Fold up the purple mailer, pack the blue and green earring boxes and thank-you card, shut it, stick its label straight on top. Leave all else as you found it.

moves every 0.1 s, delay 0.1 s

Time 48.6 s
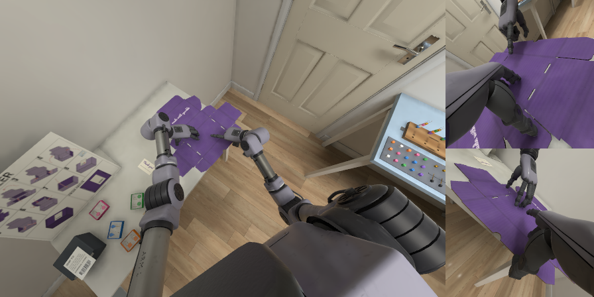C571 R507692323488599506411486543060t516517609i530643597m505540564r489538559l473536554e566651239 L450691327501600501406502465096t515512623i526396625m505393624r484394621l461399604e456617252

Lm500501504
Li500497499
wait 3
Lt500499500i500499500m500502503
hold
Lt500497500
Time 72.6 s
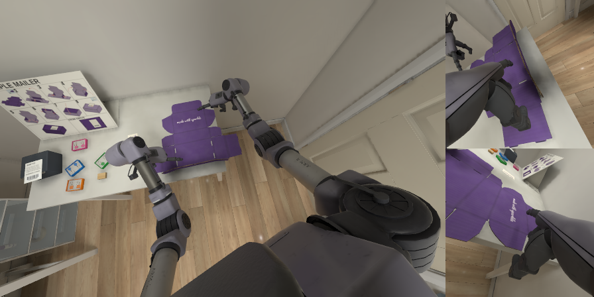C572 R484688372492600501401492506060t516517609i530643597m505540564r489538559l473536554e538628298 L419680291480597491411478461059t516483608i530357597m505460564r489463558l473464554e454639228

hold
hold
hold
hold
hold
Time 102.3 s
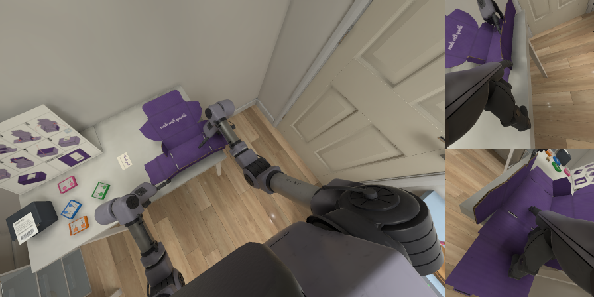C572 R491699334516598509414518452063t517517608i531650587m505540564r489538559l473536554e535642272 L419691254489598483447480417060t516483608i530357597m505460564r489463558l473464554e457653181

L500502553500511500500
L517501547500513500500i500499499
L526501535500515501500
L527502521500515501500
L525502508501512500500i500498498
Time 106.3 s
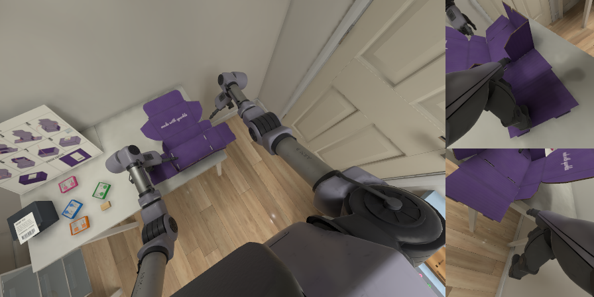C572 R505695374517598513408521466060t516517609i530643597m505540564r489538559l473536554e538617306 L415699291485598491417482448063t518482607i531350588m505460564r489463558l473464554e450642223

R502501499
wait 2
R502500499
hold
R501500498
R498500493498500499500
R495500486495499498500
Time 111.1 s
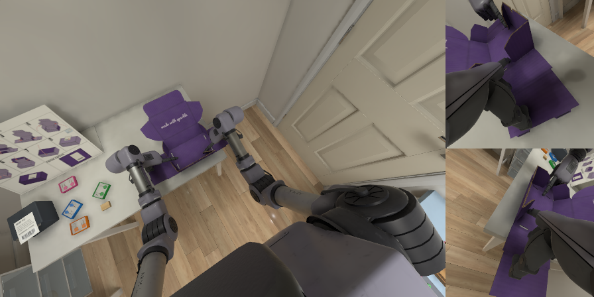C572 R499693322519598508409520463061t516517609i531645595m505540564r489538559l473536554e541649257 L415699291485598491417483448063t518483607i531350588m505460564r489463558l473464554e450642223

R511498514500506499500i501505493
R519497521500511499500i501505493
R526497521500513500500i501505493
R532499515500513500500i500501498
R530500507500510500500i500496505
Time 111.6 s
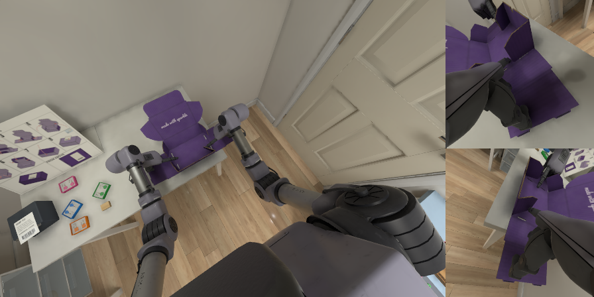C572 R506692328520598505405521475063t516517609i531650589m505540564r489538559l473536554e548650261 L415699291485598491417483448063t518483607i531350588m505460564r489463558l473464554e450642223

R518501501500505500500i499494508
Ri499495507
hold
R502500499500500500500
hold
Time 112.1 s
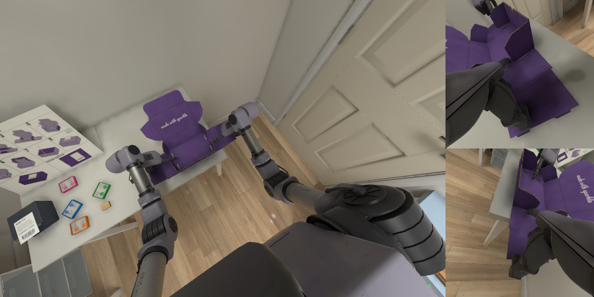C572 R514692330521598503404521484060t516517609i530644596m505540564r489538559l473536554e556651262 L415699291485598491417483448063t518483607i531350588m505460564r489463558l473464554e450642223

hold
R500502505499498504500
R499503510497495509500
R499504516496491513500
R498505518495489516500
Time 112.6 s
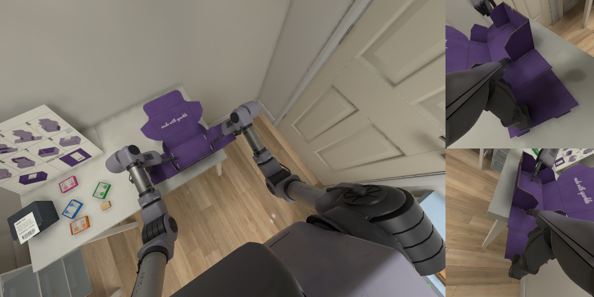C572 R513692332515599502403515480060t516517609i530643597m505540564r489538559l473536554e559650265 L415699291485598491417483448063t518483607i531350588m505460564r489463558l473464554e450642223

R498505519495490517500
R498504516496492515500
R498503513497493513500
R499502510498495509500
R501502506499497505500
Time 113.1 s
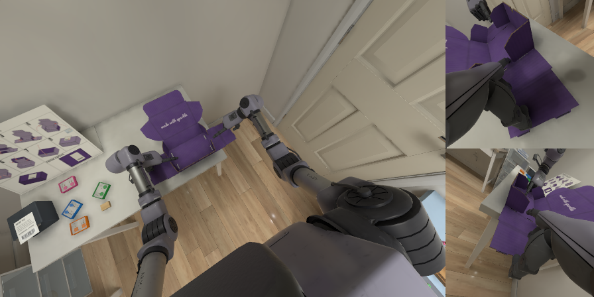C572 R510695340488599495407487464060t516517609i530643597m505540564r489538559l473536554e565645279 L415699291485598491417483448063t518483607i531350588m505460564r489463558l473464554e450642223

R501501501499499502500
hold
hold
R502507499499500501500
R502513499498500503500
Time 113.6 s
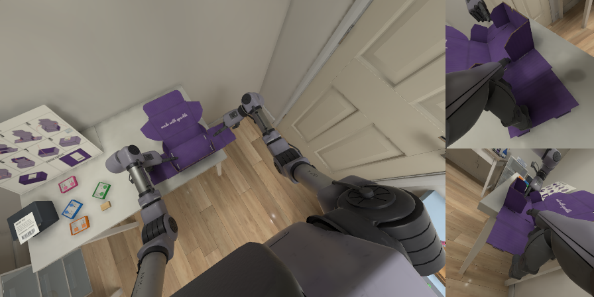C572 R510695342484598493409482462060t516517609i530643597m505540564r489538559l473536554e565643282 L415699291485598491417483448063t518483607i531350588m505460564r489463558l473464554e450642223

R502516498498500505500
R500513498498500506500
R496508496498500507500
R492502494497500507500
R492498493497500506500
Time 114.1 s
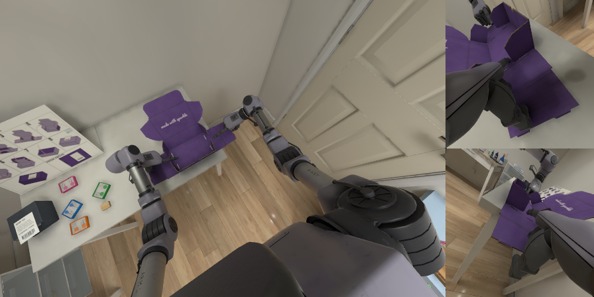C572 R509701341475596490411473463060t516517609i530643597m505540564r489538559l473536554e565642284 L415699291485598491417483448063t518483607i531350588m505460564r489463558l473464554e450642223

R492494493497500506500
R495491495498500505500
R498490497
R501491499499500501500
R501492499
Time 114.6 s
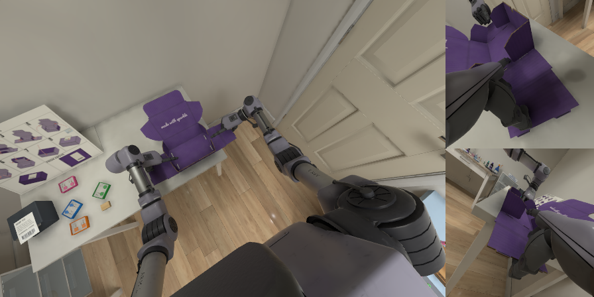C572 R504697338466593486414463464060t516517609i530643597m505540564r489538559l473536554e566642283 L415699291485598491417483448063t518483607i531350588m505460564r489463558l473464554e450642223

R499491498501500497500
R497489497503500494500
R495487495502500495500
R494484495
R492482494
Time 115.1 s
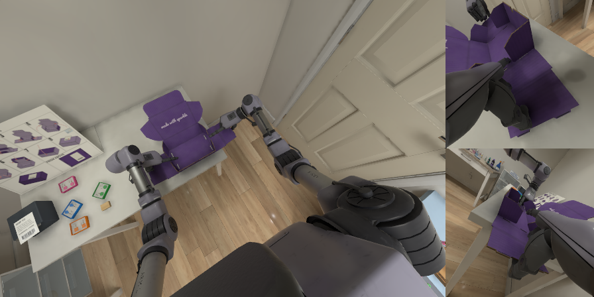C572 R503692337471595488413468463060t516517609i530643597m505540564r489538559l473536554e566644281 L415699291485598491417483448063t518483607i531350588m505460564r489463558l473464554e450642223

R490482493
R488483491
R487483490
R486485490
R485486490
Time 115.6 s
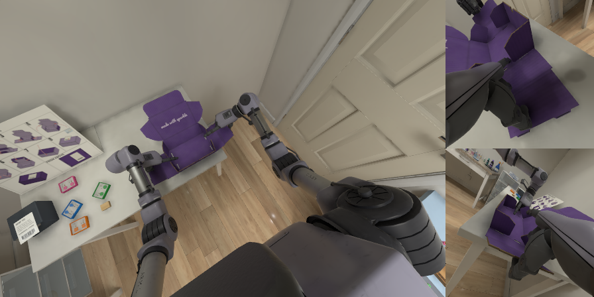C572 R497682334471595488412469463061t515516609i530643597m505540564r489538559l473536554e564645278 L415699291485598491417483448063t518483607i531350588m505460564r489463558l473464554e450642223

R483487489
R482487487
R479487486
R477488484
R475491484
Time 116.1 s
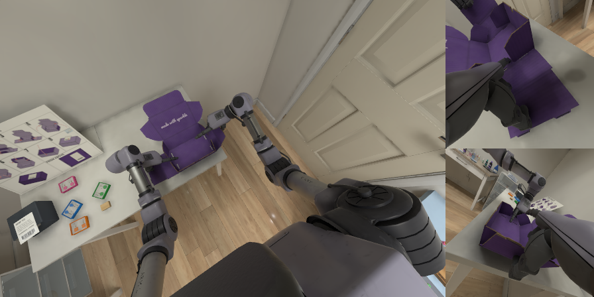C572 R488675328471595488412469463061t515516609i530643597m505540564r489538559l473536554e556647274 L415699291485598491417483448063t518483607i531350588m505460564r489463558l473464554e450642223

R479493486
R497489496500499500500
R520483509500497500500
R537478518500496500500l500500499
R542479521500495500500
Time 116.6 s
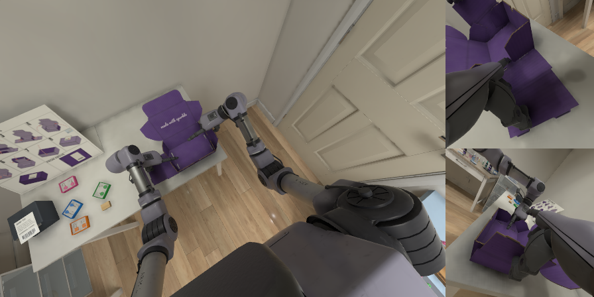C572 R483669325472595488413469461061t515516609i530643597m505540564r489538559l473536555e551646273 L415699291485599491417483448062t518482607i531350588m505460564r489463558l473464554e450642223

R545494522501496500500
R546511522502497501500
R546522520503498501500
R545525520504499501500l500500501
R544525520504499501500
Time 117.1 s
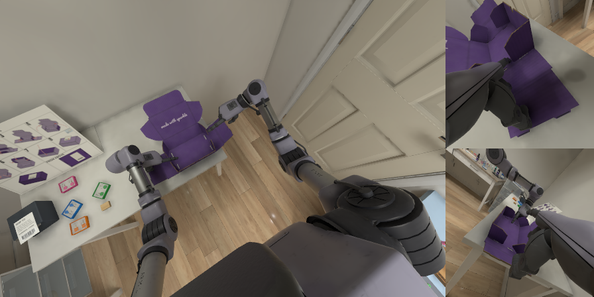C572 R505668336471595489416470455060t516517609i530643597m505540564r489538559l473536554e572642284 L415699291485598491417483448063t518483607i531350588m505460564r489463558l473464554e450642223

R542523519503499501500
R537520517503499501500
R528515513503499501500
R516509507
hold
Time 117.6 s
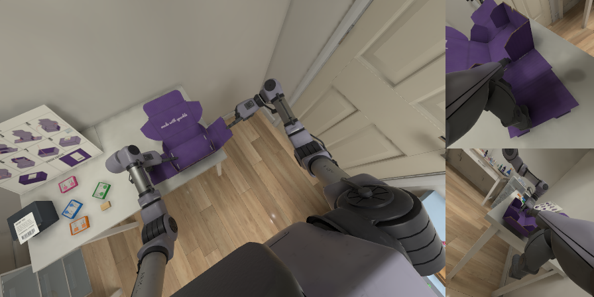C572 R525679346469595494418470452060t516517609i530643597m505540564r489538559l473536555e584637288 L415699291485598491417483448063t518483607i531350588m505460564r489463558l473464554e450642223

R501500499500500499500
hold
R501500497
R498501490500502497500
R495502480500505493500
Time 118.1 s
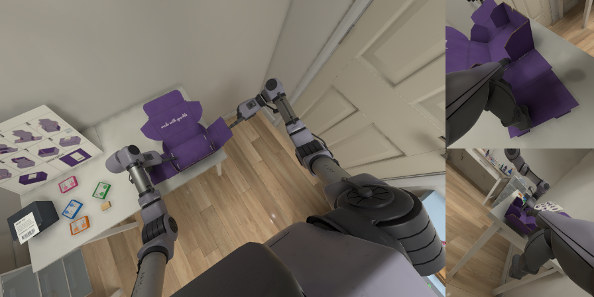C572 R526679346470595494418471451060t516517609i530643597m505540564r489538559l473536555e585637288 L415699291485598491417483448063t518483607i531350588m505460564r489463558l473464554e450642223

R492502466501508489500
R489502455501510486500
R488503449502512484500
R488504448502514483500
R488506451502514483500
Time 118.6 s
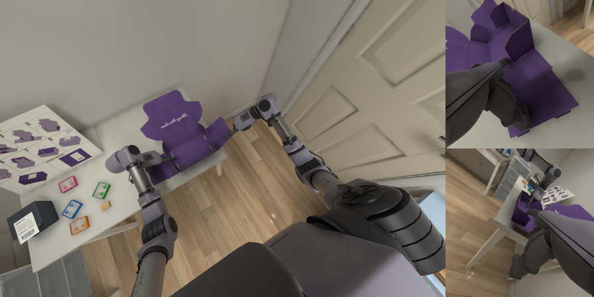C572 R521680329489599499407490464060t516517609i530643597m505540564r489538559l473536555e585646270 L415699291485598491417483448063t518483607i531350588m505460564r489463558l473464554e449642223

R487509455502514483500
R486511467502512484500
R486510479502509487500
R488506495501505491500
R490501506
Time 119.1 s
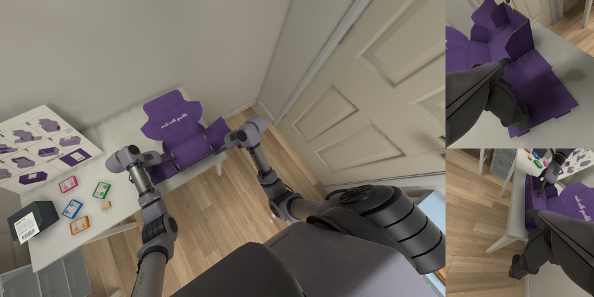C572 R515685309517599502402517487060t516517609i530643597m505540564r489538559l473536555e557654242 L415699291485598491417483448062t518482607i531350588m505460564r489463558l473464554e450642223

R493498511500500498500
R496499507
R505501495500500500500
R514502488500498503500i500500499
R524498501499493510500
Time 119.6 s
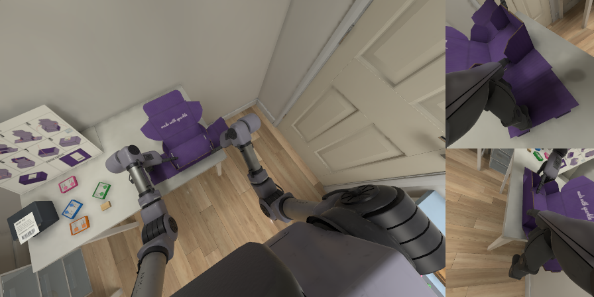C572 R512684311520598502403520488060t516517609i530643597m505540564r489538559l473536555e551653244 L415699291485598491417483448063t518483607i531350588m505460564r489463558l473464554e450642223

R529492522498487517500
R528489540497484521500
R522491550496483522500
R516493557497485520500
R512494559498487518500
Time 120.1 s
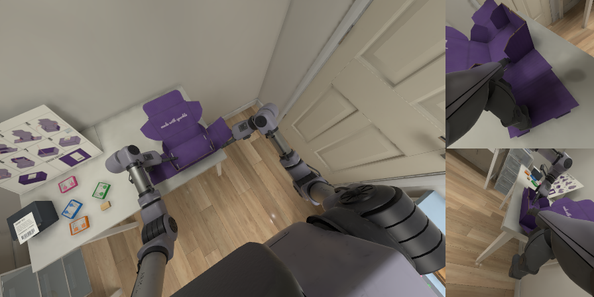C572 R523682323493600500406493467059t516517609i530643596m505540564r489538559l473536555e587648265 L415699291485598491417483447063t518483607i531350588m505460564r489463558l473464554e449642223

R508495550498490515500
R506497540499492512500
R504499524500495507500
hold
hold
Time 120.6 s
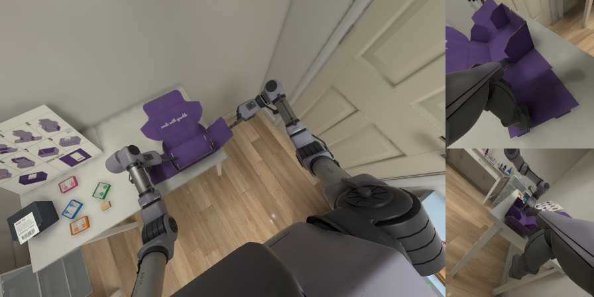C572 R526679346469595494418470452059t516517609i530643596m505540564r489538559l473536555e585637288 L415699291485598491417483448063t518483607i531350588m505460564r489463558l473464554e450642223

hold
L503505497
L506494498
L507477501500499502500i499508510
L508463504503500501500i499508509
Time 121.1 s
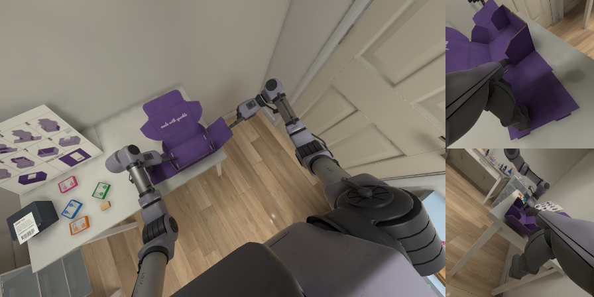C572 R526679346469595495418471451059t516517609i530643596m505540564r489538559l473536555e585637288 L416698291486599490417483447061t516483608i531355594m505460564r489463558l473464554e450642223

L513455511508500497500i500501501
L519456515513500493500i500498498
L521459517515500491500i501496496
L521462516515500491500
L518467514513500492500
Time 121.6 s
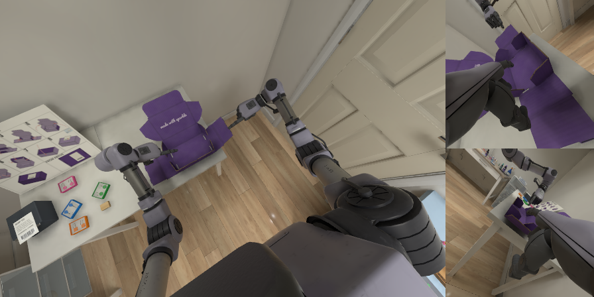C572 R526679346470595495418471451059t516517609i530643596m505540564r489538559l473536555e585636288 L424677297493599507416498445059t516483608i530358599m505460564r489463558l473464554e454643222

L513476511510500493500
L507487506506500496500
L502495502503500498500
L501500500
hold
